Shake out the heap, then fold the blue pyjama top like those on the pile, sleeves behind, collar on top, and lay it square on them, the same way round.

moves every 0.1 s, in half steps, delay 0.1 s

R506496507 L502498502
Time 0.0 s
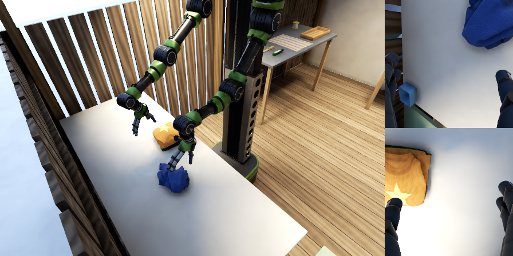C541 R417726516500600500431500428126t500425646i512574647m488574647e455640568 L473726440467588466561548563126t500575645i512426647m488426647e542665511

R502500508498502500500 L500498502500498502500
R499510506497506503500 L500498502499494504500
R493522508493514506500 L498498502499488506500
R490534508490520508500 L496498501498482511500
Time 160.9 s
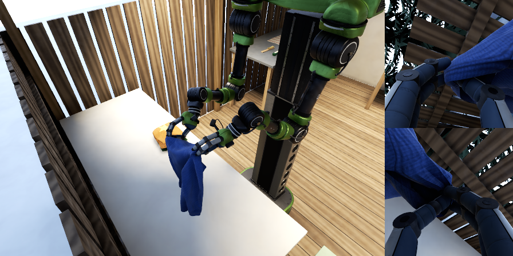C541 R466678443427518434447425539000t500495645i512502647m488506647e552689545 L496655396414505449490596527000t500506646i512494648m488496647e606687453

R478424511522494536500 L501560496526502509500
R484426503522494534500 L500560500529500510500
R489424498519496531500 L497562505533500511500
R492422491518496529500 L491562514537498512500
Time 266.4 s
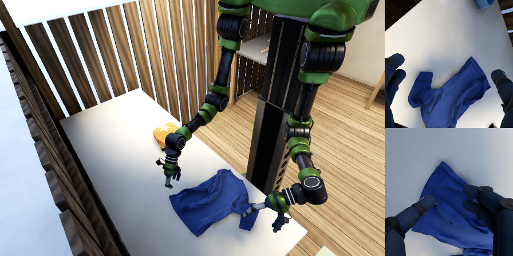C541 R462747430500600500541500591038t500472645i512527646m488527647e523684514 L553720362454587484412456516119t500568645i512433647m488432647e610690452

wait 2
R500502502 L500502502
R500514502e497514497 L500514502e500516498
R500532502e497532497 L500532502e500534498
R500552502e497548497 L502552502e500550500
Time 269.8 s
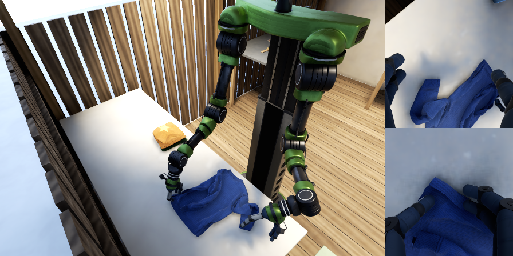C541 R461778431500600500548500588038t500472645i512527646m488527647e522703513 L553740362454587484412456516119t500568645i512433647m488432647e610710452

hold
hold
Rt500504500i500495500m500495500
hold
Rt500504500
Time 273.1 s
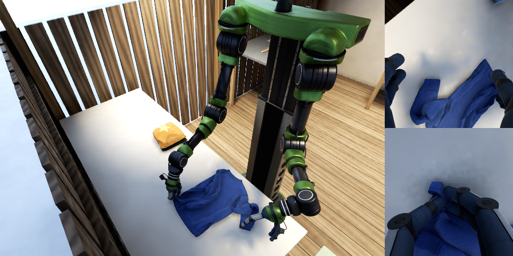C541 R461779430500600500548500588000t500490644i512501647m488503646e522703512 L553740362454587484412456516119t500568645i512433647m488432647e610710452

R503476497503486505500
R503464493506482509500
R504460491506476511500
R506460489509474512500
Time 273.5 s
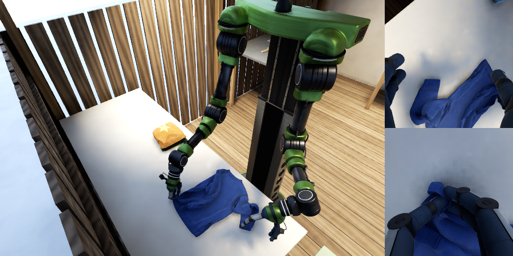C541 R461775430497600502542500591000t500490644i512501647m488503646e522703513 L553740362454587484412456516119t500568645i512433647m488432647e610710452

R509464486512472516500
R510470481512472518500
R510476481515472521500
R512480479515472521500
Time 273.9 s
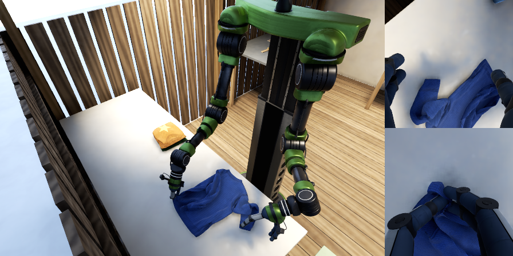C541 R462770427488599507528497596000t500490644i512501647m488503646e523703511 L553740362454587484412456516119t500568645i512433647m488432647e610710452

R514482479515472523500
R513484477513474524500
R513488477513474524500
R515490476515472523500
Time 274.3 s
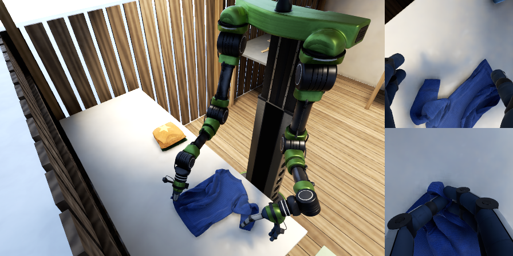C541 R464768424475596512514492599000t500490644i512501647m488503646e524702509 L553740362454587484412456516119t500568645i512433647m488432647e610710452

R515494476517474523500
R517498476519474522500
R515504474519476522500
R517506474521476522500
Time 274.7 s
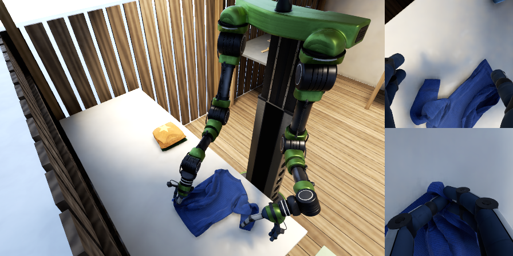C541 R466767420461591516502483599000t500490644i512501647m488503646e526701506 L553740362454587484412456516119t500568645i512433647m488432647e610710452

R516512472521478522500
R517516474521478522500
R515518474521478522500
R515518476519480521500
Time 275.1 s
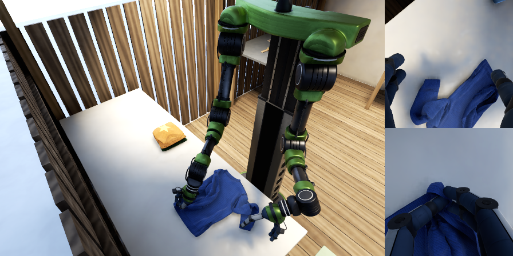C541 R468769415448583521493472596000t500490644i512501647m488503646e527699500 L553740362454587484412456516119t500568645i512433647m488432647e610710452

R512516481516484517500
R511514485513488512500t500523488
R507508492508492507500
hold
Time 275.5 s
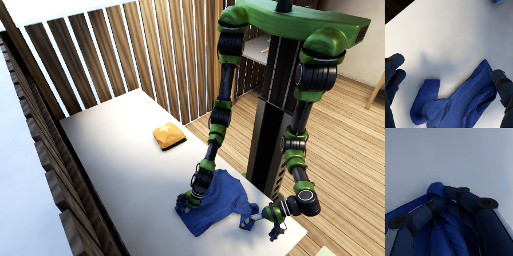C541 R469771412439576523488462592000t500490644i512501647m488503646e528696494 L553740362454587484412456516119t500568645i512433647m488432647e610710452

hold
hold
R501500506500500500500
R500504510502500500500
R501506516504502499500
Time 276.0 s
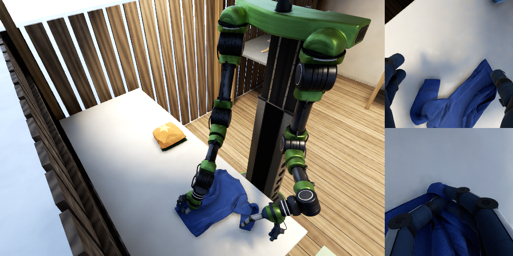C541 R470772412439575523486461591000t500490645i512501647m488503646e528696493 L553740362454587484412456516119t500568645i512433647m488432647e610710452

R500510520506502499500
R503510524506502499500
R503512524508502498500
R503510522
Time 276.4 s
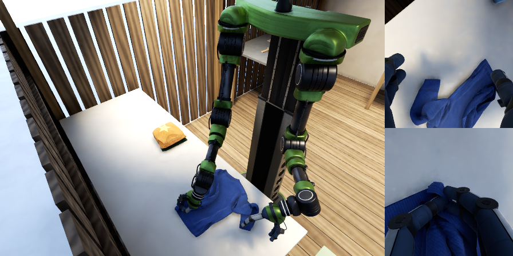C541 R470773415439575526487459590000t500490645i512501647m488503646e528696494 L553740362454587484412456516119t500568645i512433647m488432647e610710452

R502508518505502497500
hold
hold
R501500504500500500500
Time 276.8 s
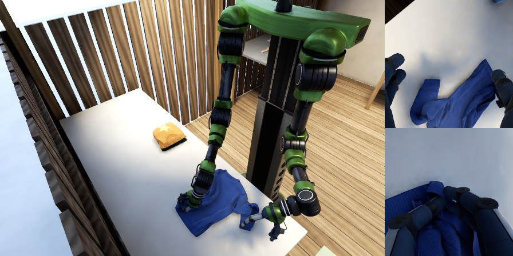C541 R470775417441575528487456589000t500490644i512501647m488503646e528696494 L553740362454587484412456516119t500568645i512433647m488432647e610710452

hold
hold
R501498504
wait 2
Ri500482489m500484491
Rt500514493i500491494m500492495
Rt500499498i500509499m500507499
Rt500487501i500514500m500518501
